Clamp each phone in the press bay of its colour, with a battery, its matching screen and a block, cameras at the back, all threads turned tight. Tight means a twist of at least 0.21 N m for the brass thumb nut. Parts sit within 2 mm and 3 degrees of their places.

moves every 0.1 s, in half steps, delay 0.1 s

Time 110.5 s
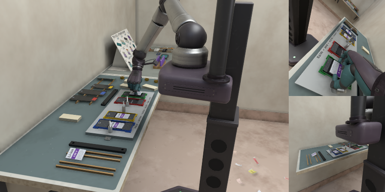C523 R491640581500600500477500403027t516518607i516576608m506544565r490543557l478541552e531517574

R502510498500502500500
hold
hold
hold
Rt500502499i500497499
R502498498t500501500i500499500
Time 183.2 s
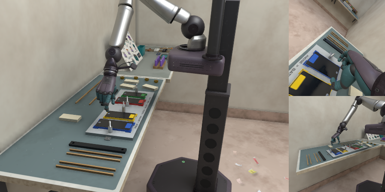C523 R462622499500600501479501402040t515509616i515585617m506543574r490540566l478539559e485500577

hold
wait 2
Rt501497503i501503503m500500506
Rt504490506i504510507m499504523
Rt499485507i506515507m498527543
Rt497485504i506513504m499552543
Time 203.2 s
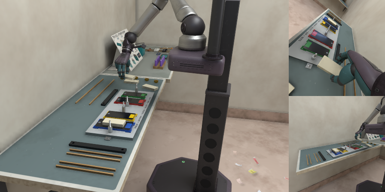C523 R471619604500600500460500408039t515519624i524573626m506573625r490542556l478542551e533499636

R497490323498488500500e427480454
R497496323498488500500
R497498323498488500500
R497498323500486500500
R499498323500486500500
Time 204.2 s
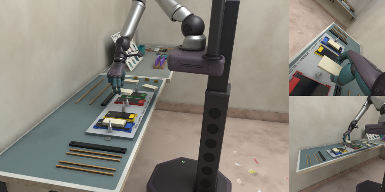C523 R469618538500600500476500403039t515519624i524573626m506573625r490542556l478542551e502497611

R500552388
R501576433
R502580469
R504566491
R504544499
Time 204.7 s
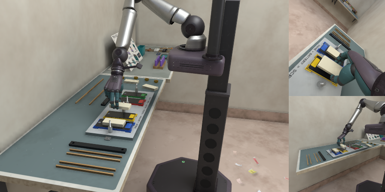C523 R468630517500600500478500402039t515519624i524573626m506573625r490542556l478542551e486509597

hold
hold
hold
hold
hold
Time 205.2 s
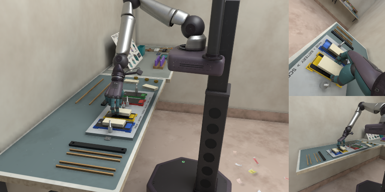C523 R468634517500600500478499402039t515519624i524573626m506573625r490542556l478542551e484513597

hold
hold
hold
hold
R502498502
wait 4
R502498502
hold
hold
R500504502
R500512500500498498500
R500514500
R500512500
hold
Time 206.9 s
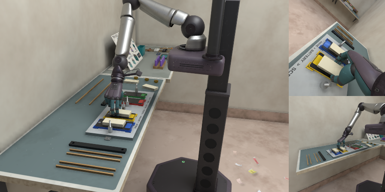C523 R468636517501600499479500402039t515519624i524573626m506573625r490542556l478542551e484515597

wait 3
Rt500508499i500496499m500496499
Rt500499500i500499500m500499500
Rt500498500i500502500m500502500
Rt500496500i500504500m500504500
Rt500495500i500508500m500507500r500499502l500499501
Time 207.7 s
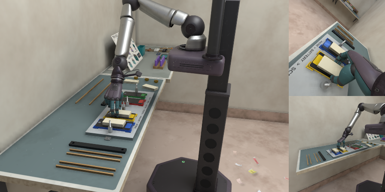C523 R468636517501600499479500402044t515516624i524575626m506575625r490542556l478542551e483515597

Rt500496500i500506500l500498504
Rt500499500i500503500r500499506l500499503
Rr500499504l501499506
R502488500
R502472500r500500502
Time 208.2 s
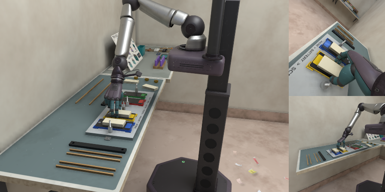C523 R468636517501600499479500402053t515513624i524581626m506581625r490540562l478539557e483515597

R502448500r500500502
R502426502r500500502l500500501
R502422502r500500502
R502436502r500500502
R502458502
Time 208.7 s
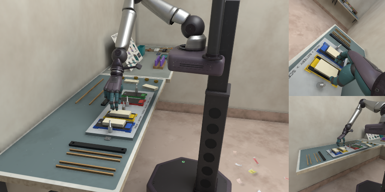C523 R468624517501600499479500402053t515513624i524581626m506581625r490540565l478539559e488503596

hold
hold
hold
hold
hold
R505498524t500498500i500502500m500502500
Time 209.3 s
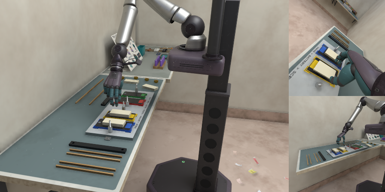C523 R468622517501600499479500402053t515513624i524581626m506581625r490540566l479539559e490501596

R506498552
R508498592i500501500
R509498627e558496592
R512498651
R513498665500502500500
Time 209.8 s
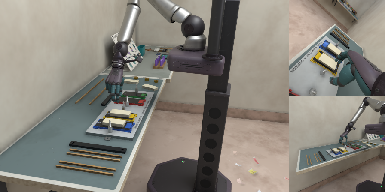C523 R469622534500600499479499402056t515511624i524582626m506582625r490540566l479539559e498501610

R514498669
R515500673
R515500673500502500500
R515500673
R515500673500504500500e587500558
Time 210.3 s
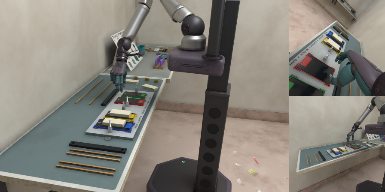C523 R471622567500600499478499403056t515511624i524582626m506582625r490540566l479539559e517501629

R515500673e579500547
R514498671e571504541
R514498671502502500500
R514500671
R515500673502502500500
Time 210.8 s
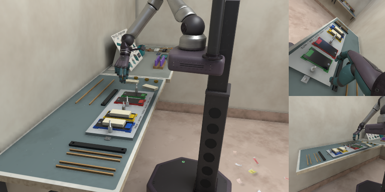C523 R473622598500600499476499403056t515511624i524582626m506582625r490540566l479539559e529502636

R514504671
R514508671500502500500
R514518669
R515530662
R511548636502502500500
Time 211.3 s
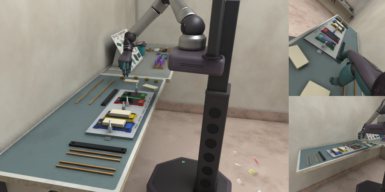C523 R475624635500600499475499403056t515511624i524582626m506582625r490540566l479539559e538511644

R509562604
R506560562
R504548530
R502528510
hold
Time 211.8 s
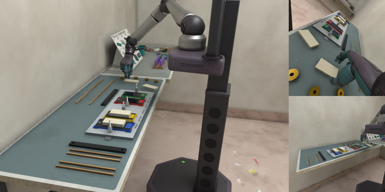C523 R476634648500600499474499403056t515511624i524582626m506582625r490540566l479539559e537522647

hold
R502500498500500500500
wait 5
R501500496
hold
hold
hold
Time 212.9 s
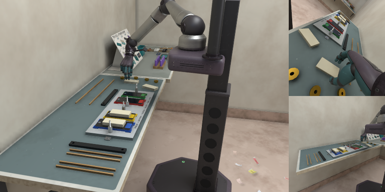C523 R476635648500600499474499403056t515511624i524582626m506582625r490540566l479539559e536523648

R500498498
hold
hold
hold
R502498498
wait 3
R503516495
R505532495
R505540495
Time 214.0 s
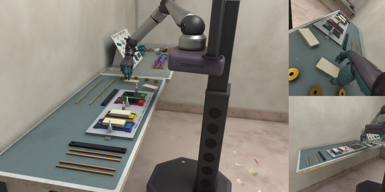C523 R476637648500600499474499403056t515511624i524582626m506582625r490540566l479539559e536524648

R503534495
R501524496
R502514498
hold
hold
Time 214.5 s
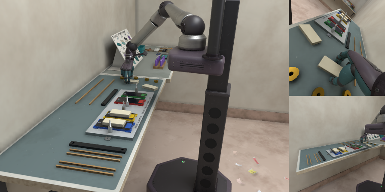C523 R476642648500600499474499403056t515511624i524582626m506582625r490540566l479539559e535528648

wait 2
Rt500505500i500495500m500495500
hold
Rt500505500i500495500m500495500
Rt500504500i500495500m500495500
Rt500504500i500495500m500495500
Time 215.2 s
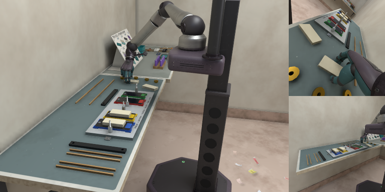C523 R476642648500600499474499403046t515516624i524577626m506577625r490540566l479539559e535528648

Rt500504500i500494500m500495500
Rt500501500i500499500m500499500
Rt500506499i499497499m500498499
Rt501512498i499495499m500495498r500500497l500500497
Rt501515497i499493499m500493498l501500497
Rr500500497
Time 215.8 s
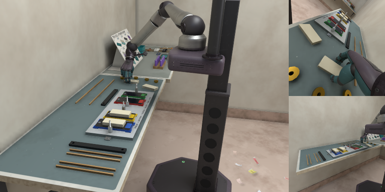C523 R476642648500600499474499403040t515519624i523573626m506573625r490540563l479539557e535528648

Rt501515497i499491498m500492498r500500497l501501498
Rl501500498
Rr500500497l500500498
Rr500500497l500500498
hold
Ri500492499m499493498r500501498l500501498
R500488498
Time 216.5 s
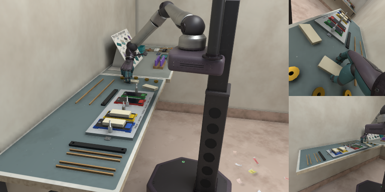C523 R476642648500600499474499403039t515519624i524573625m507573625r491540558l479540553e535528648

R500466498
R502438487r499501499l500501499
R504410471
R508400439
R511406404500498500500r500501499
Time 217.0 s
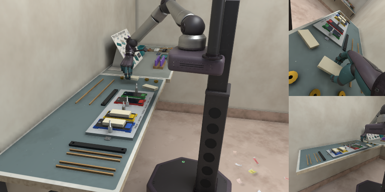C523 R477631644500600499474499403039t515519624i524573626m506573625r490541557l478542551e538518647

R513428373
R517450352500496500500
R517470341500496500500
R518484337500496500500
R520492335500496500500
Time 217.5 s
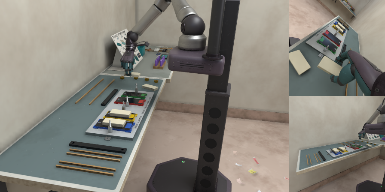C523 R479621617500600500476500403039t515519624i524573626m506573625r490542556l478542551e539503641

R520496335
R519506341
R518522356498498500500
R513542385
R509562425
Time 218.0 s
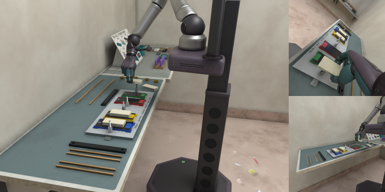C523 R482623588500600500478500402039t515519624i524573626m506573625r490542556l478542551e532501637

R506566460
R505554485500500500500
R503536495
hold
hold
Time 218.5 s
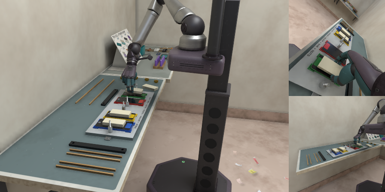C523 R483633583500600500478500402039t515519624i524573626m506573625r490542556l478542551e526509639

hold
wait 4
R502506498
R501514496
R501516496e485512497
R501512496e487510497
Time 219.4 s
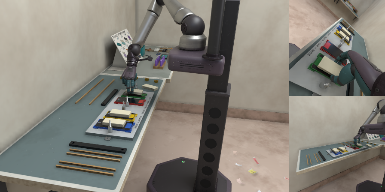C523 R483635583500600500478500402039t515519624i524573626m506573625r490542556l478542551e525511639

R502506498
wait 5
R502502502
hold
hold
Rt501511499i499494499m500495499r500501500
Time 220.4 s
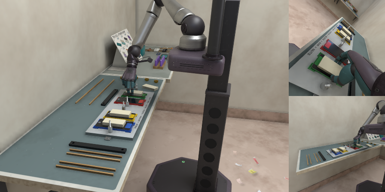C523 R483636582500600499478499402040t515518624i524573626m506573625r490543556l478542551e525511639

Rt500504500i500498500m500498500
Rt500499500i500501500m500501500r500499500
Rt500497500i500503500m500503500r500499500
Rt500495500i500505500m500505500
Rt500495500i500507500m500507500r500500503l500499501
Rt500498500i500505500r500499504l500498505
Ri500502500r500499507l500499504
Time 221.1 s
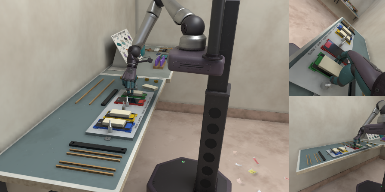C523 R483637583500600500478500402053t515513624i524581626m506581625r490541559l478540553e525511639

R500496498m500500499
R502480498m500499500r500500504l500500502
R502460500
R502438500r500500502
R502424500l501500502
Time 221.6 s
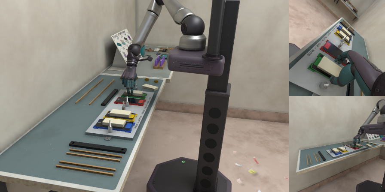C523 R483632583500600500478500402053t515513624i524581626m506581625r490541565l478540557e526507638

R502430500
R502448498
R502470498l500499501
hold
hold
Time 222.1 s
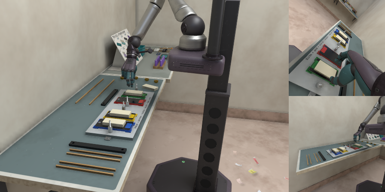C523 R483623583500600500478500402052t515513624i524581626m506580625r490541566l479539559e530499635

R502496500
hold
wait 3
R514500518500502500500t500498500i500502500m500502500
R526500540500506500500
R547500572500516500500
